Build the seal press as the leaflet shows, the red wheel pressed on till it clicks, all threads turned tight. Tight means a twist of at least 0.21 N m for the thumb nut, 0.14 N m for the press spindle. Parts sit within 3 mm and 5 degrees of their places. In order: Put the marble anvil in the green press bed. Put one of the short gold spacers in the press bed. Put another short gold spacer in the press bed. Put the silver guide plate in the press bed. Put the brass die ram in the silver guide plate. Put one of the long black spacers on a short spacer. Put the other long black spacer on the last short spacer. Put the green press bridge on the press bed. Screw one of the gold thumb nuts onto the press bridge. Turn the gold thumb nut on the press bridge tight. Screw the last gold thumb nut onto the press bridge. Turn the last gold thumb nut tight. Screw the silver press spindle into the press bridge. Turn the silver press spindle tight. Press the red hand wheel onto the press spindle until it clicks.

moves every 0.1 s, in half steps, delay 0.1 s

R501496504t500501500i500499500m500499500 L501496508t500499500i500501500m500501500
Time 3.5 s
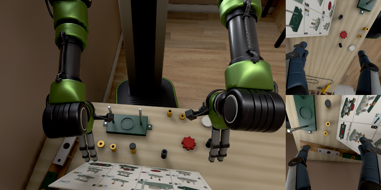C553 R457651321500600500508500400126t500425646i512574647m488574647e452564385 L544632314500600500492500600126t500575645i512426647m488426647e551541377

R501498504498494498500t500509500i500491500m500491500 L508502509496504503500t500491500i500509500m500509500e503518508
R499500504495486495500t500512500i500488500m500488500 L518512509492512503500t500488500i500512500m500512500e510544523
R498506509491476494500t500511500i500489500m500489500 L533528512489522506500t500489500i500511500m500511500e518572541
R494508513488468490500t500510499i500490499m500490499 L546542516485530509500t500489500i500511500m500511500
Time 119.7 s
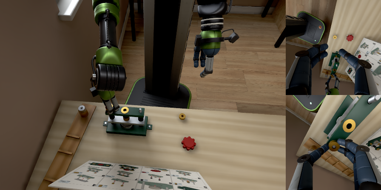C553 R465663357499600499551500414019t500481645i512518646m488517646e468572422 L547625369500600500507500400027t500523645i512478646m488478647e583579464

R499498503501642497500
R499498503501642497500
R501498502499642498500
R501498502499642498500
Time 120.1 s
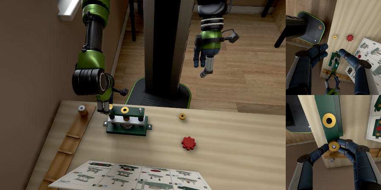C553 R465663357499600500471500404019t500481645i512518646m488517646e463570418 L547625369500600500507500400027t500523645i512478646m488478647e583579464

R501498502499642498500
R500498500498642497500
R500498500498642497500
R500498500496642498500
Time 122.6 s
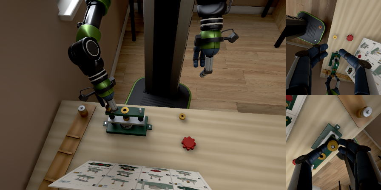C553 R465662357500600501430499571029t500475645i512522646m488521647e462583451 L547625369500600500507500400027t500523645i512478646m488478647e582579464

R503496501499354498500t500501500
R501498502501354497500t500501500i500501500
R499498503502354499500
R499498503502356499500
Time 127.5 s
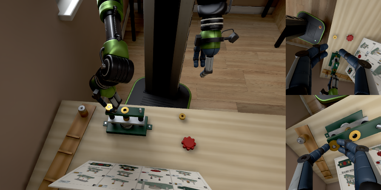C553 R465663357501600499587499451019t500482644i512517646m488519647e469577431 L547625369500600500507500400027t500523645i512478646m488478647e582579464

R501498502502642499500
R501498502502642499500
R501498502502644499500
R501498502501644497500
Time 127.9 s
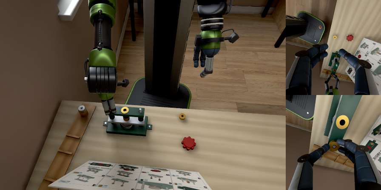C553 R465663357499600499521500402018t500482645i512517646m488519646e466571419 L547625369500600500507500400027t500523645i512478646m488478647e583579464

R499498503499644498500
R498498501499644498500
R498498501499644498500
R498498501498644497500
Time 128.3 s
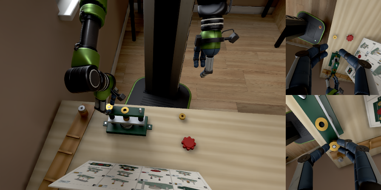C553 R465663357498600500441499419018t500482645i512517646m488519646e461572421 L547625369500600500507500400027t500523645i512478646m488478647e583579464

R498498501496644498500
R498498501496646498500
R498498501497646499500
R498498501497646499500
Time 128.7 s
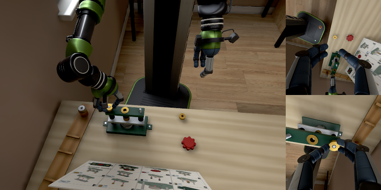C553 R465663356499600501400499490018t500482645i512517646m488518646e459578434 L547625369500600500507500400027t500523645i512478646m488478647e583579464

R498498501497644499500
R497498502496642498500
R497498502496636500500
R498498504496628500500
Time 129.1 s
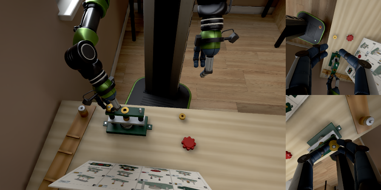C553 R465663356500600502427498568018t500482645i512516646m488518646e461583448 L547625369500600500507500400027t500523645i512478646m488478647e583579464

R498498504496614500500
R499498503496586500500
R499498503496550500500
hold
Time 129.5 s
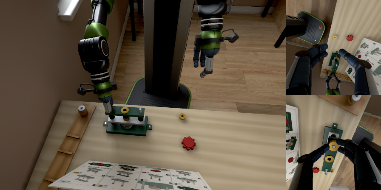C553 R465663356500600502480498598018t500482645i512516646m488518646e463584456 L547625369500600500507500400027t500523645i512478646m488478647e583579464

hold
hold
hold
R499498503498498501500t500506498i500497499m500495499
R499498503498490501500t500499500i500499500m500499500
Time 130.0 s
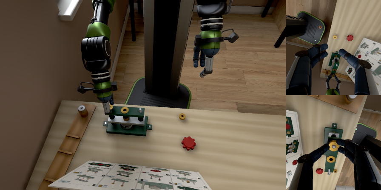C553 R465663356500600501485499599018t500482645i512516646m488518646e463584457 L547625369500600500507500400027t500523645i512478646m488478647e582579464

R501496502500470500500t500498500i500502500m500501500
R501496502500444500500t500498500i500503500m500503500
R501496502500416500500t500497500i500504500m500504500
R501496502499392498500t500496500i500505500m500505500
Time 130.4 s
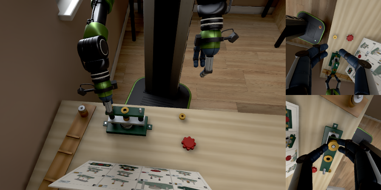C553 R465663356499600501465499594024t500478645i512518646m488520647e463584456 L547625369500600500507500400027t500523645i512478646m488478647e582579464

R501496502499376498500t500496500i500505501
R500496500499364498500
R502496499499358498500t500499500
R501496502499354498500
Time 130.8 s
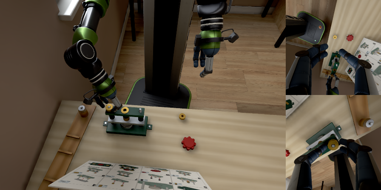C553 R465662357499600501411499546033t500474645i512523647m488524647e461583449 L547625369500600500507500400027t500523645i512478646m488478647e582579464

R501496502501354497500i500501500
R499498503502354499500
R499498503502354499500
R499498506501354502500
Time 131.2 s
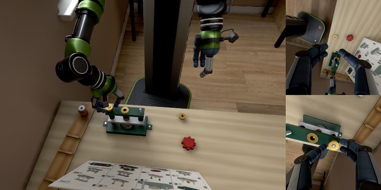C553 R465662357500600499407499463033t500474645i512524647m488524647e459578433 L547625369500600500507500400027t500523645i512478646m488478647e582579464

R499498506501354502500
R499498503501356502500
R499496503501356502500
R499496503501356502500
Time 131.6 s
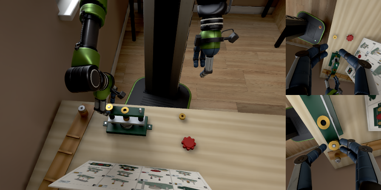C553 R465662357500600499468499405033t500474645i512524647m488524647e461572421 L547625369500600500507500400027t500523645i512478646m488478647e583579464

R499498503501354502500
R498498501503354501500
R498498501501354502500
R498498501500356500500
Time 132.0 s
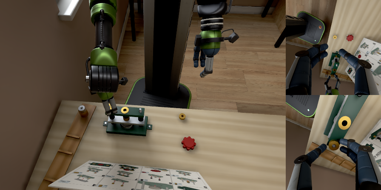C553 R465662357500600499552499414033t500474645i512524647m488524647e467571420 L547625369500600500507500400027t500523645i512478646m488478647e583579464

R498500504500356500500
R497498502501354502500
R499498503499354503500
R498498501498354501500
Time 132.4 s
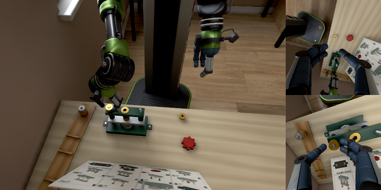C553 R464662357501600500599499484033t500474645i512524647m488524647e469577432 L547625369500600500507500400027t500523645i512478646m488478647e583579464

R501500502498356501500
R501500502497356499500
R501500502497362499500
R500500500497370499500
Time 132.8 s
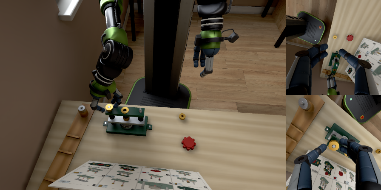C553 R465662357500600501577499564033t500474645i512524647m488524647e467582448 L547625369500600500507500400027t500523645i512478646m488478647e582579464

R500500500497388499500
R500500500497406499500
R500500500497436499500
R499500498497466499500
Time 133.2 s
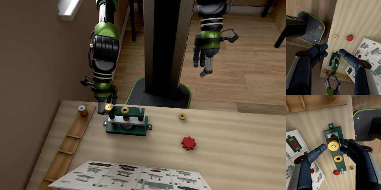C553 R465662356500600501522499598033t500474645i512524647m488524647e464584456 L547625369500600500507500400027t500523645i512478646m488478647e582579464

hold
hold
hold
R500498504500500500500
hold
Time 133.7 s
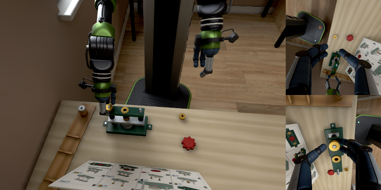C553 R465663356500600500513500599033t500474645i512524647m488524647e464584457 L547625369500600500507500400027t500523645i512478646m488478647e582579464

Rt500505500i500495500m500495500
R501500502500502500500
R501500502500504500500t500505500i500495500m500495500
R501498502500506500500t500505500i500495500m500495500
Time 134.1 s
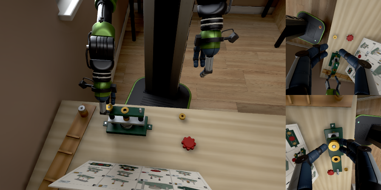C553 R465663356500600500513500599027t500477645i512521647m488521647e464584457 L547625369500600500507500400027t500523645i512478646m488478647e582579464

R502498503500506500500t500505500i500495500m500495500
R499498503500508500500t500501500i500499500m500498500
R499498503500512500500t500504498i500496498m500497498
R499498503500526500500t500509496i500493497m500494497
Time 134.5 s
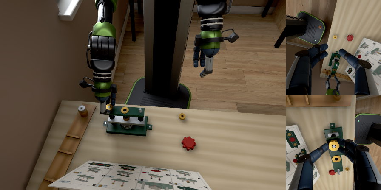C553 R465663356500600500516500599022t500480646i512519647m488518647e464584457 L547625369500600500507500400027t500523645i512478646m488478647e582579464

R499500503500546500500t500514494i500490496m500490496
R499498503500576500500m500491497
R499498503500600500500
R499498503501620502500t500512496
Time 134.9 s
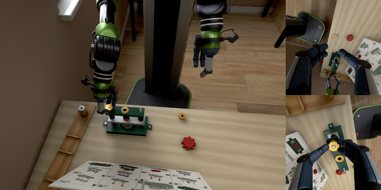C553 R465663356501600501539499592020t500481645i512518646m488517646e465584455 L547625369500600500507500400027t500523645i512478646m488478647e582579464

R499498503499632503500
R500498504499640503500
R499498506498642501500i500492498m500493498
R499498506500642500500t500508497i500494498m500495498
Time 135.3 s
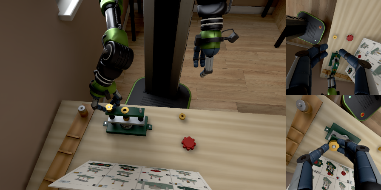C553 R465663357501600500591499541019t500481645i512518646m488517646e467582445 L547625369500600500507500400027t500523645i512478646m488478647e582579464

R499498506502642499500t500510497i500493498m500494498
R500498504503642501500t500508497i500494498m500494498
R500498504503642501500
R500498504503642501500
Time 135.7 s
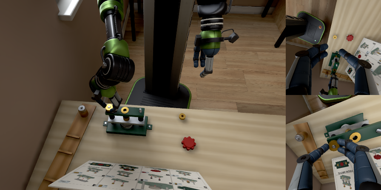C553 R465663357501600499591499459020t500481645i512518646m488517646e469576430 L547625369500600500507500400027t500523645i512478646m488478647e583579464

R500498504503642501500
R500498504502642499500
R500498504500642500500
R502498503500642500500t500509497i500492497
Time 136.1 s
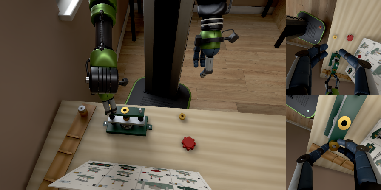C553 R465663357500600499529499404020t500481645i512518646m488518646e466570419 L547625369500600500507500400027t500523645i512478646m488478647e583579464

R502498503502642499500m500493498
R501498502502642499500t500511497i500491497m500492498
R501498502499644498500t500512496i500490497m500491497
R501498502499644498500t500511496
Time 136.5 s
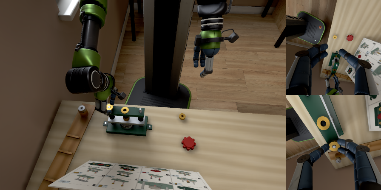C553 R465663357499600500448500414020t500481645i512518646m488518646e461572421 L547625369500600500507500400027t500523645i512478646m488478647e583579464

R501498502499644498500
R501498502499642498500i500489497m500491497
R499498503500642500500
R499498503498642501500
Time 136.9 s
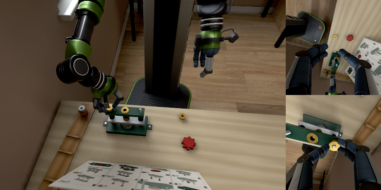C553 R466663357500600501402500482019t500482645i512518646m488517646e459578434 L547625369500600500507500400027t500523645i512478646m488478647e583579464

R499498503498644501500
R499498503497640502500
R499498503496636500500
R499498503496624500500
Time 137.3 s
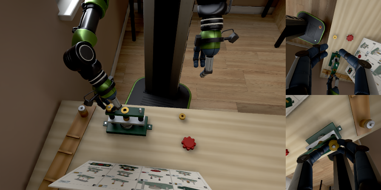C553 R465663356500600502421498562019t500481645i512518646m488517646e461583449 L547625369500600500507500400027t500523645i512478646m488478647e583579464

R499498503497612502500
R500498500497582502500
R500498500497546502500
hold
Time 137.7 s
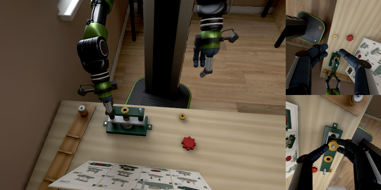C553 R465663356501600502477499597019t500480645i512517646m488516646e463584456 L547625369500600500507500400027t500523645i512478646m488478647e583579464

hold
hold
Ri500492497m500494498
R501496502498496501500t500506498i500496498m500497499
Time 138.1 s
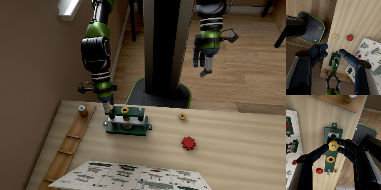C553 R465663356501600501485499599019t500480645i512517646m488516646e463584457 L547625369500600500507500400027t500523645i512478646m488478647e582579464

R501496502498490501500t500499500i500500501m500499500
R501496502498470501500t500498500i500501500m500501500
R501496502500444500500t500497500i500502500m500503500
R499496503500414500500t500496500i500503500m500504500
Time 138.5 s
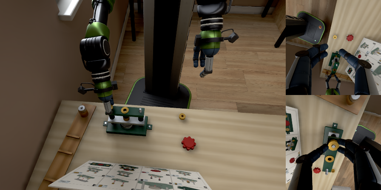C553 R465663357500600500475500597023t500478645i512519647m488517646e463584457 L547625369500600500507500400027t500523645i512478646m488478647e582579464

R501496502500392500500i500503500m500504500
R500496500500376500500t500498500i500504500m500504500
R502496499499364498500m500504500
R500496500499358498500
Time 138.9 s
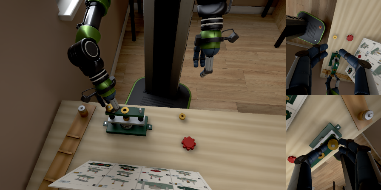C553 R465663357499600501423499563030t500475645i512523647m488522646e462583451 L547625369500600500507500400027t500523645i512478646m488478647e582579464

R501498502499354498500
R500498504499354498500i500501500
R500498504500354500500
R500498504502354499500
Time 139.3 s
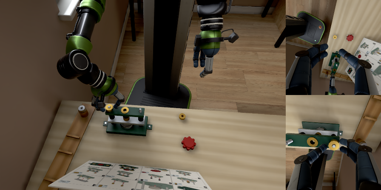C553 R465663357500600499402499483032t500475645i512524647m488524646e459579437 L547625369500600500507500400027t500523645i512478646m488478647e582579464

R499498503503354501500
R499498503503356501500t500499501
R499496503501356502500
R498496504501356502500
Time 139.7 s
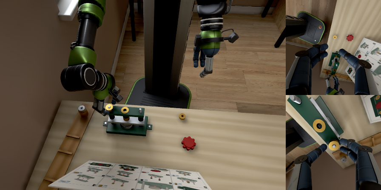C553 R465663357500600499449499414033t500474645i512524647m488524646e460572423 L547625369500600500507500400027t500523645i512478646m488478647e583579464

R498496504501354502500
R499498503501354502500
R499498503501354502500
R499500503500356500500
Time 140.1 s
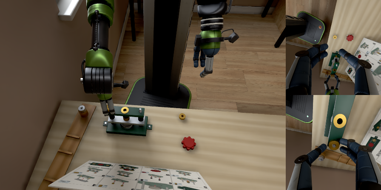C553 R465662357500600499532499405033t500474646i512524647m488524646e465570419 L547625369500600500507500400027t500523645i512478646m488478647e583579464

R498498501500356500500
R498500501501356502500
R498498501499354503500
R499498503498354501500
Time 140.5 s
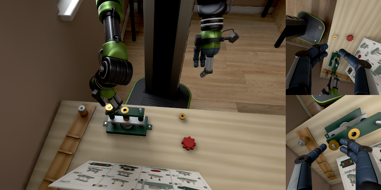C553 R465663357501600500593499463033t500474646i512524647m488524646e469576429 L547625369500600500507500400027t500523645i512478646m488478647e583579464

R499498503498354501500
R499498503498356501500
R500500500498356501500
R500500500497362499500
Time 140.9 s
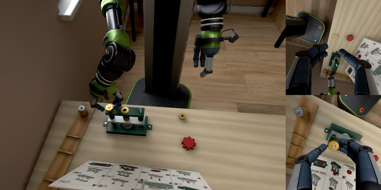C553 R465662357500600501588499547033t500474646i512524647m488524646e468582444 L547625369500600500507500400027t500523645i512478646m488478647e582579464

R500500500497370499500
R500500500497388499500
R500500500497406499500
R500500500497436499500
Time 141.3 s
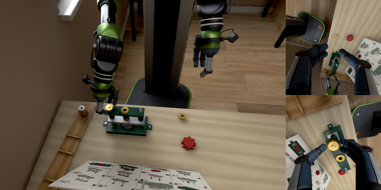C553 R465663356500600501533499594033t500474646i512524647m488524646e465584455 L547625369500600500507500400027t500523645i512478646m488478647e582579464

R500500500497466499500
hold
hold
hold
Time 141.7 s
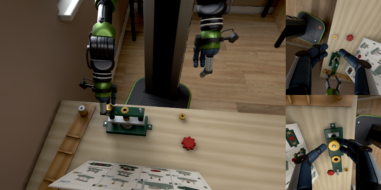C553 R465663356500600500512500599033t500474646i512524647m488524646e464584457 L547625369500600500507500400027t500523645i512478646m488478647e582579464

R499498503500500500500
hold
Rt500506500i500494500m500496501
R499500503500502500500
R499500503500504500500t500506499m500495500
R499500503500506500500t500506500i500494500m500494500
R499498503500506500500t500501500i500494500m500494500
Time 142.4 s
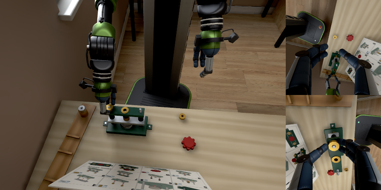C553 R465663356500600500513500599024t500479646i512519647m488521647e464584457 L547625369500600500507500400027t500523645i512478646m488478647e582579464

R499498503500508500500i500494500m500499500
R501500502500514500500t500505498i500497498m500496498
R500500500500526500500t500511496i500495497m500493497
R500500500500546500500t500515494i500492496m500489496
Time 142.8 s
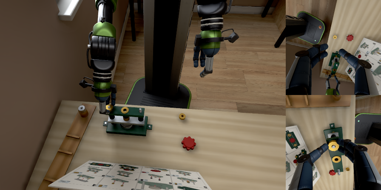C553 R465663356500600500518500598021t500479646i512516647m488519647e464584457 L547625369500600500507500400027t500523645i512478646m488478647e582579464

R499498503500574500500i500491496
R499498503500600500500i500491497
R499498503500620500500m500489496
R499498503500632500500
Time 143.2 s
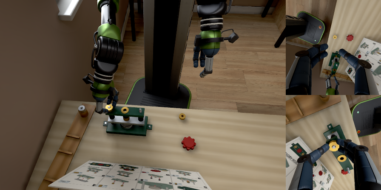C553 R465663356501600501553499585019t500481645i512516646m488519647e465584454 L547625369500600500507500400027t500523645i512478646m488478647e582579464

R499498503501640502500
R499498503501642502500
R499498503501642502500
R499498503501642502500
